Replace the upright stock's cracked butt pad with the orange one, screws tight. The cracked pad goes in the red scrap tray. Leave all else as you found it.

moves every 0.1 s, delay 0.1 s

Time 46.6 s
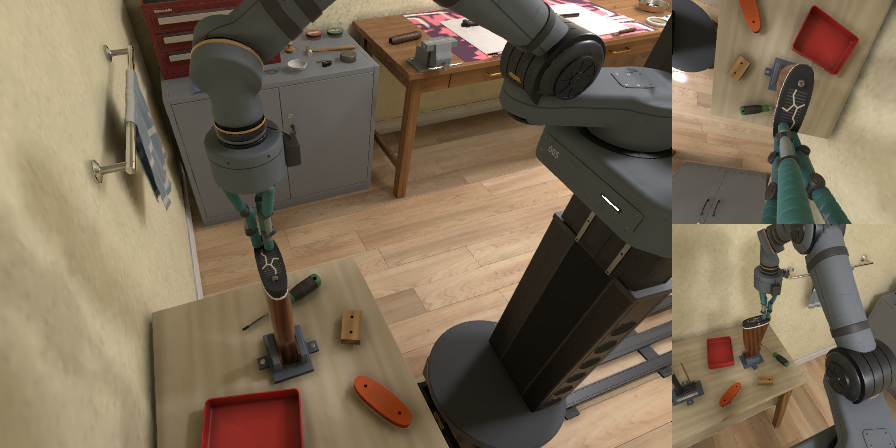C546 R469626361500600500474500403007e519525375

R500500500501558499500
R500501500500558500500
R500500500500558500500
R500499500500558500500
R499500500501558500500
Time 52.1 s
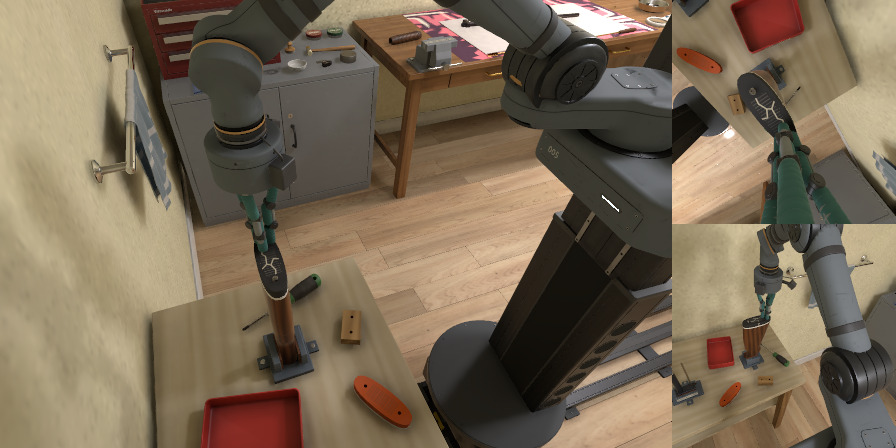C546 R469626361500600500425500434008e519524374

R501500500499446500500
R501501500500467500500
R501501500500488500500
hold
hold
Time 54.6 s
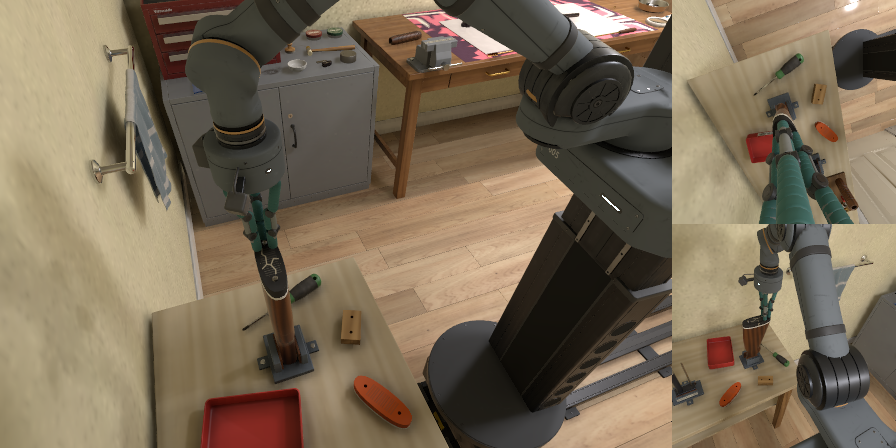C546 R469626361500600500586500551014e520524367

R500500500500558500500
R500500500501558500500
R500500500501558500500
R500500499501558500500
R500500500501558500500
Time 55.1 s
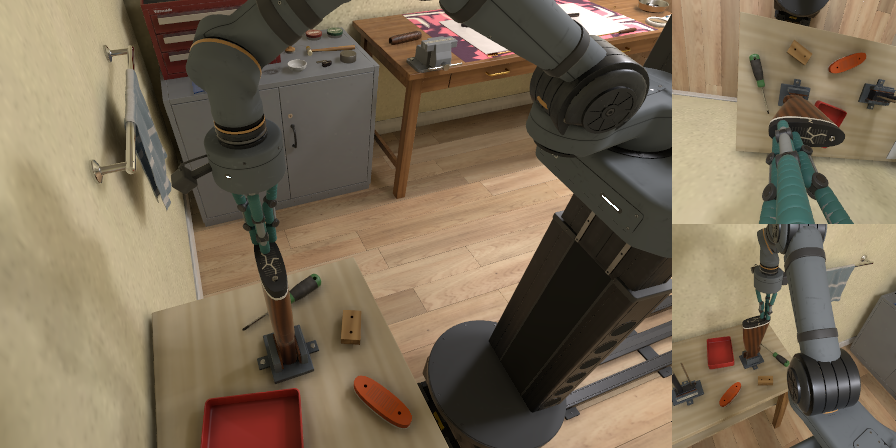C546 R469626361500600500585500447014e521526365

R500500500501558500500
R500500500500558500500
R500500500500553500486
R500501500501533500500
R500501500501507500500
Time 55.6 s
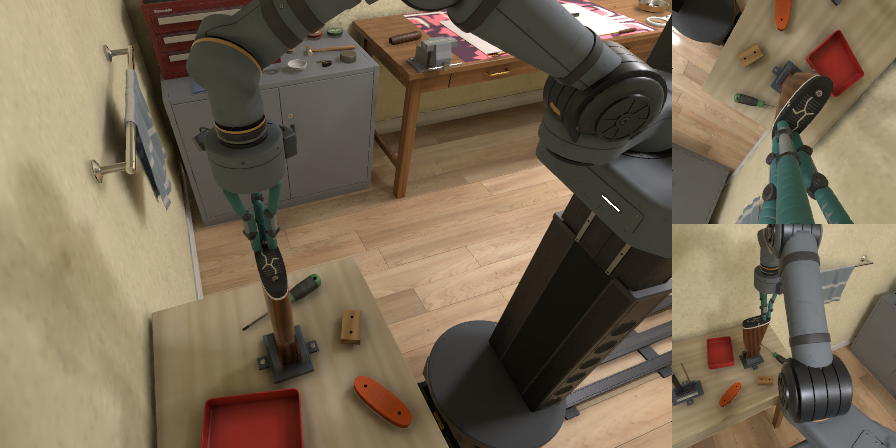C546 R469626361500600499500499400010e522527363

R500501499500476500500
R500501500499453499500
R500501500499443499500
R500501500499442500500
R501501500499442501500
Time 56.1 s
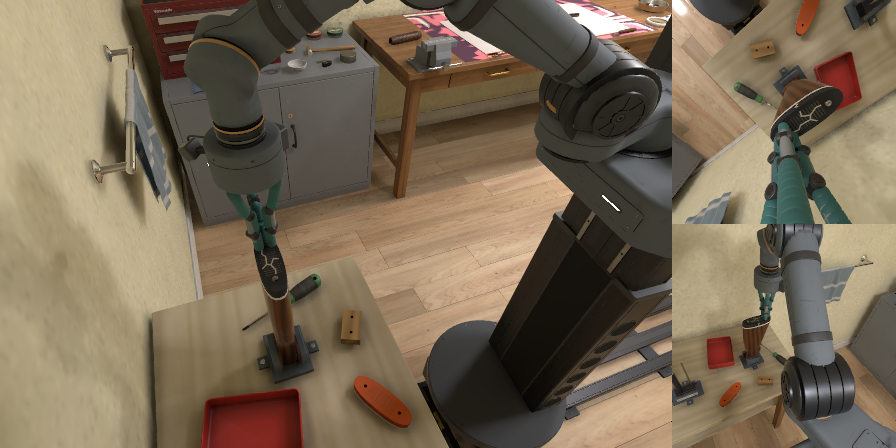C546 R469626361501600500560500420008e521526364

R501501500499442501500
R500501500500442500500
R500501500500443499500
R500501500500442500500
R500500500499442500500
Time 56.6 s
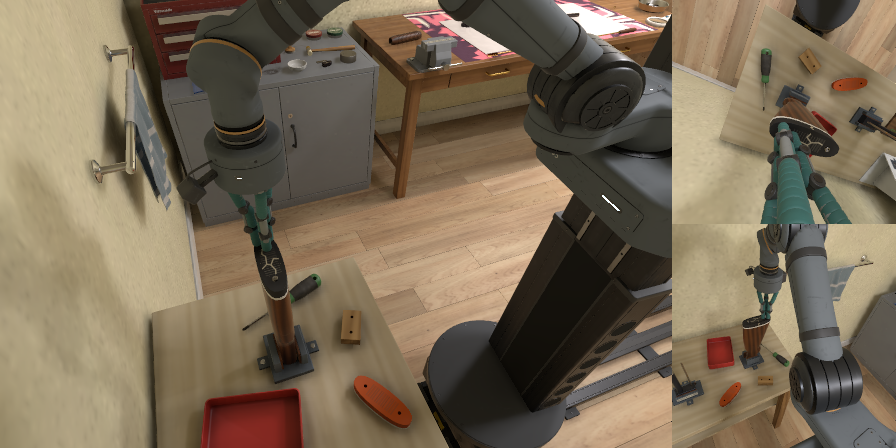C546 R469626361500600500599500516008e520524366

R500500500499442500500
R500501500499442500500
R500500500500442500500
R500500500500443500500
R500500500499443499500
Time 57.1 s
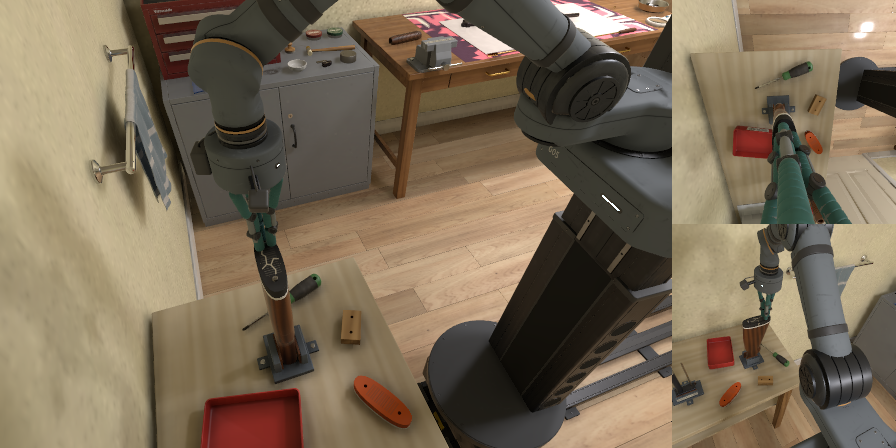C546 R469626361500600500531500595008e520523369

R500500500499442499500
R501500500500442500500
R501500500500442501500
R500500500499442500500
R500500500499442499500
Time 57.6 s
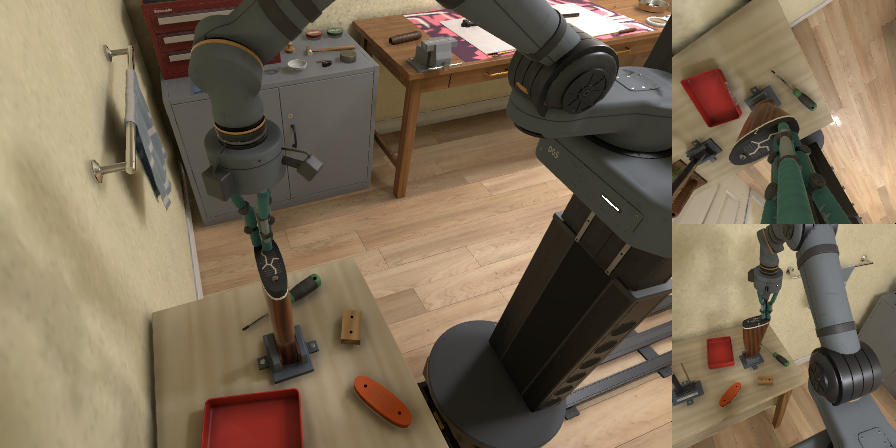C546 R469626361499600500430500572008e519523372

R500500500500442500500
R501500500500442500500
R501500500500442500500
R501500500500442500500
R501500500499442500500
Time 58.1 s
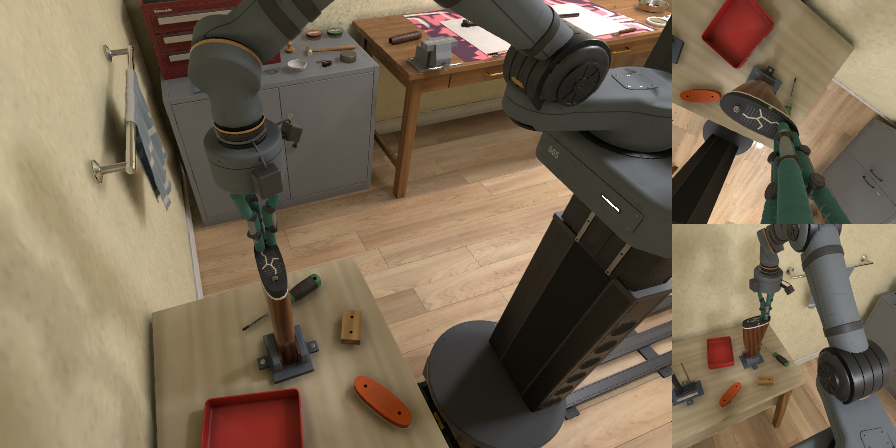C546 R469626361500600500404500472008e519524373

R500500500499443500500
R500500500500443500500
R501500500500446500500
R501500500500466500500
R501501500500488500500
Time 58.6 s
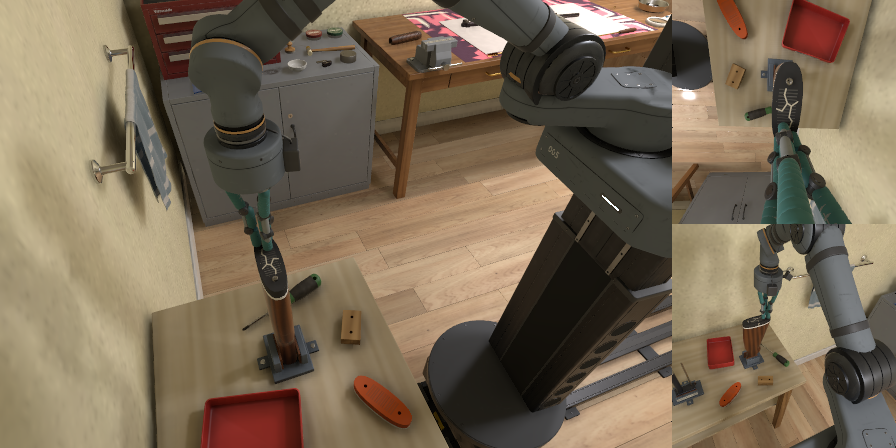C546 R469626361500600500474500404008e519525375

hold
hold
R500500500500524500510
R500500500500549500506
R500500500500558500500
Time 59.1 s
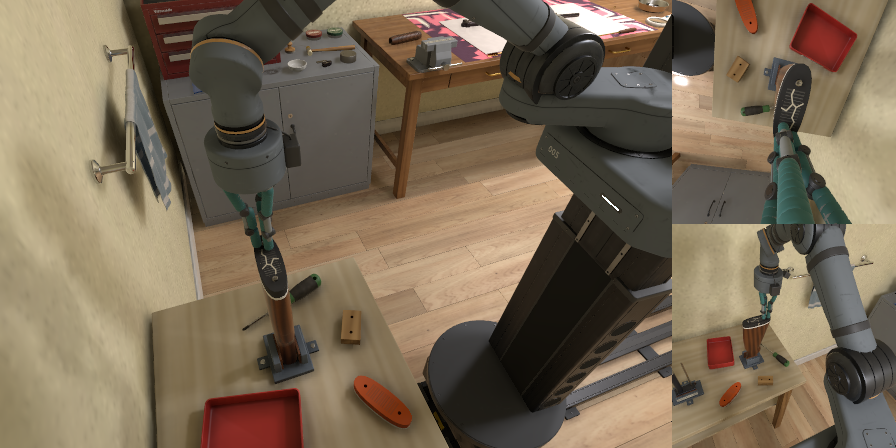C546 R469626361500600500455500411010e519525375

R500500500501558499500
R500500500501558499500
R500500500501558500500
R500500500500558501500
R500500500500558500500
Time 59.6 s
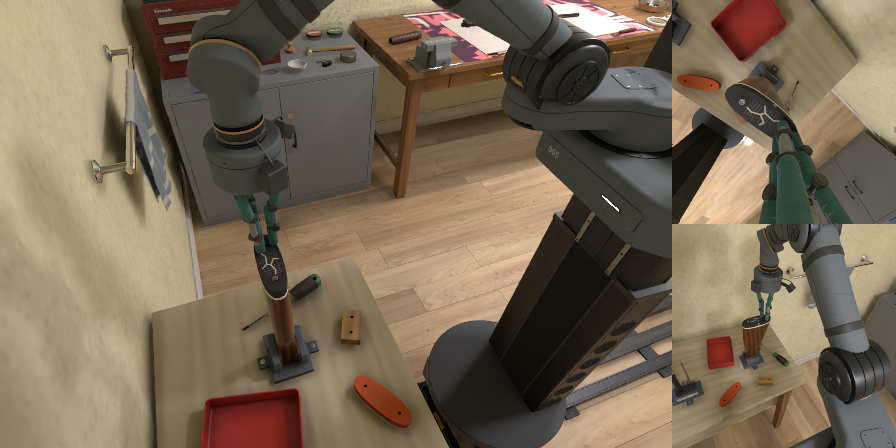C546 R469626361500600500400500498014e519524373

R500499500501558500500
R500500500501558500500
R500500499500558500500
R500500500500558500500
R500500501501558500500
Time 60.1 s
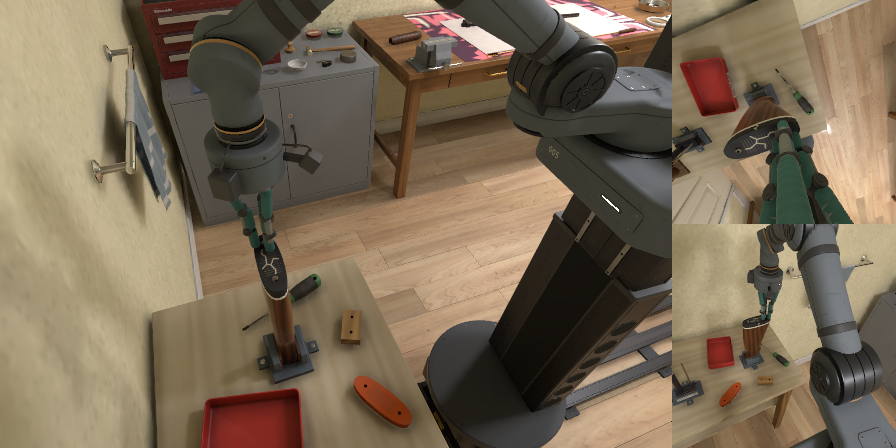C546 R469626361500600499453501588014e519524371

R500500500501558500500
R500500499501558500500
R500500500501558500500
R500500500501558500500
R500500500500558500500
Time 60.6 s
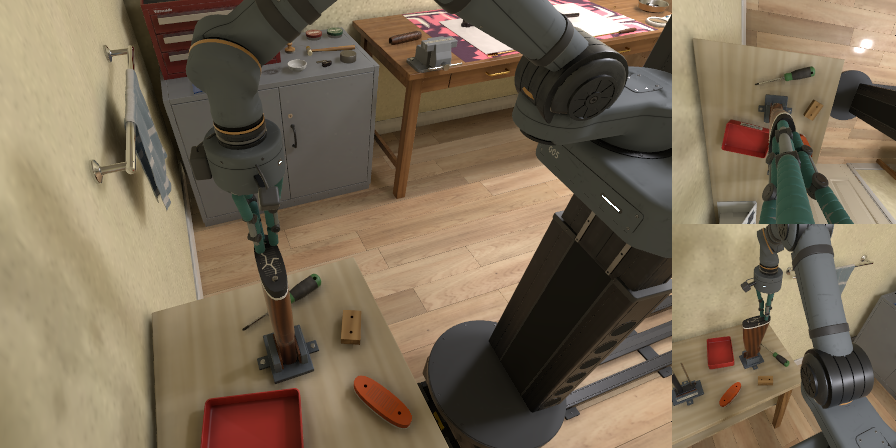C546 R469626361500600500556500583014e520524368

R500500500500558500500
R500500500501558500500
R500500499501558500500
R500500500501558500500
R500500500501558500500
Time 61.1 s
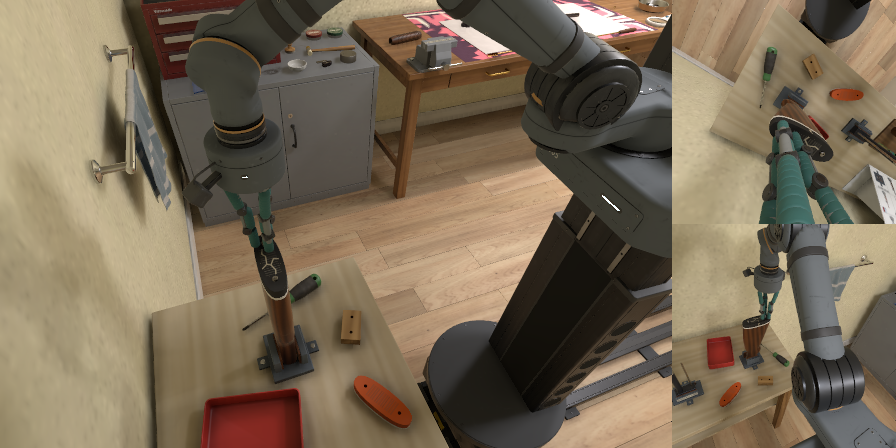C546 R469626361500600499599500488014e521525366

R500500500501558500500
R500500500501558500500
R500500500501558500500
R500500500501558500500
R500500500501553500486
